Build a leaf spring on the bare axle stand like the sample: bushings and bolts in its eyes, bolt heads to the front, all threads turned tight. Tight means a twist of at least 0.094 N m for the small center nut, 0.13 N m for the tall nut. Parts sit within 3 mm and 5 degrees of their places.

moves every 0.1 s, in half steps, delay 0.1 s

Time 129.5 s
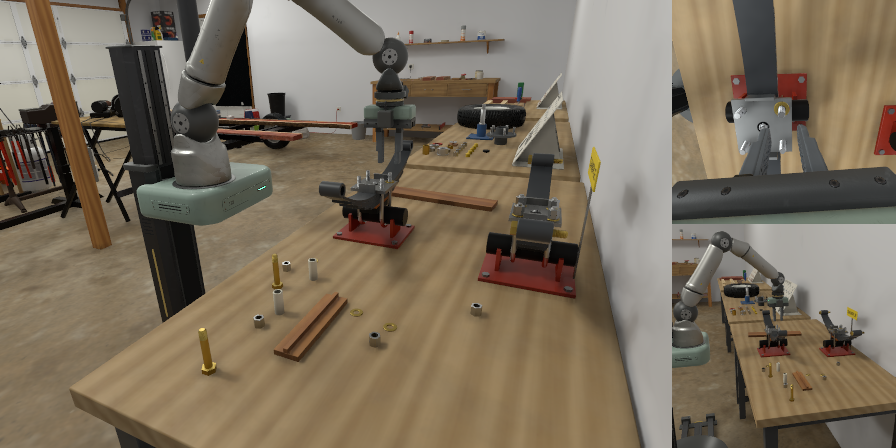C522 R528555484501600500594499467029e452449500

R467512382500452502500
R466518376500448502500
R465518373500448500500
R463518373500448500500e486520429
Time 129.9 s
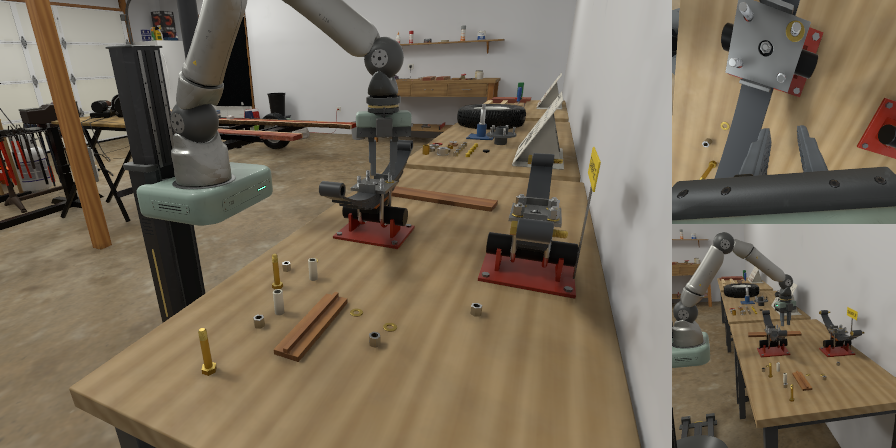C522 R520558457500600500600500503029e450451487

R465516373500448500500
R466518374500448500503
R464520375500448500500
R464524377498450500500
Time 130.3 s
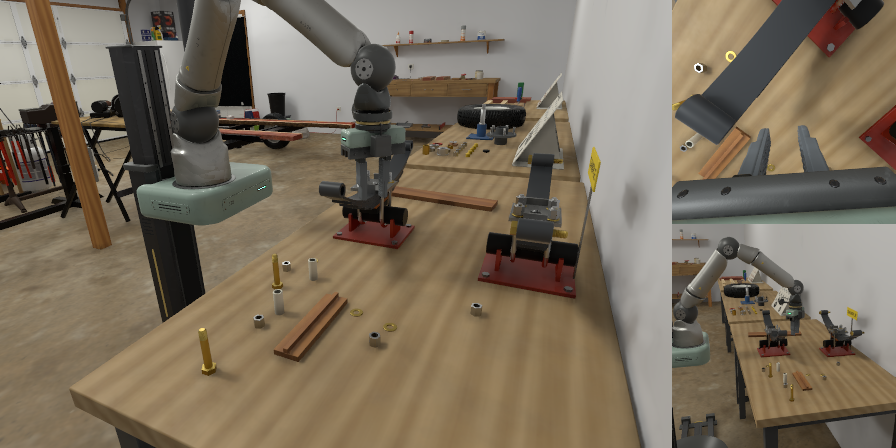C522 R512562429500600501591500542032e447458471

R469538386498454500500
R473552399500458500500
R478570418500466500500
R481582436498474500500
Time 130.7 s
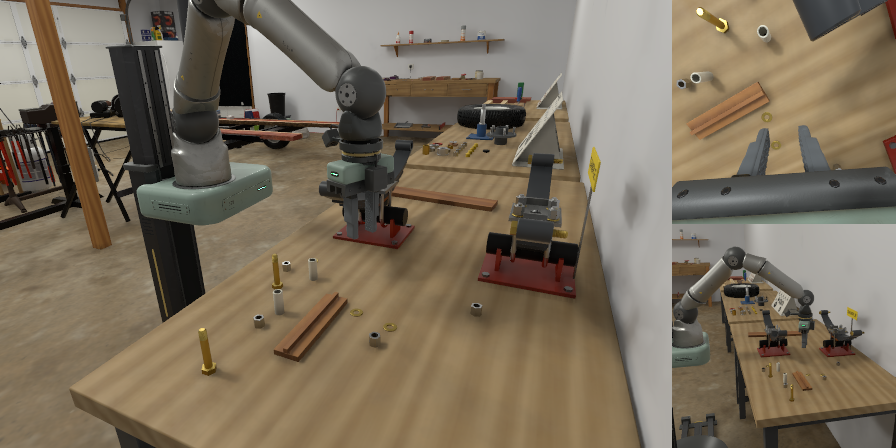C522 R506573406500600501574500568032e446469456

R488588458498482500500e505556452
R492588474500490500500e506554458
R498572488
R501550496498498500500
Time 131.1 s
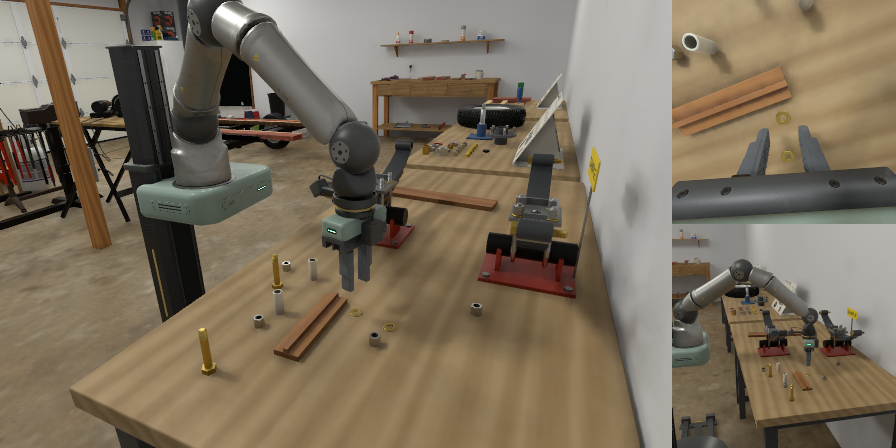C522 R504592400500600501567500574032e448481447

R500524500
hold
hold
R500516502
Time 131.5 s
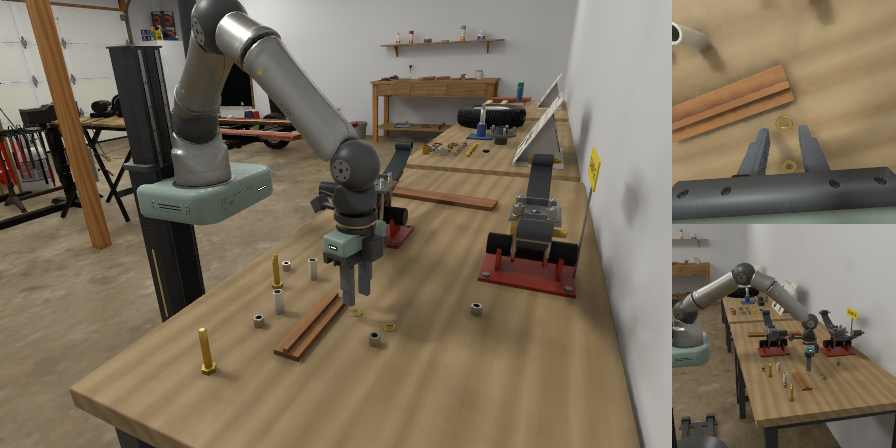C522 R504595400500600500567500575032e449482447

R498534502
R500536502500500498500
R500528502
R500516500
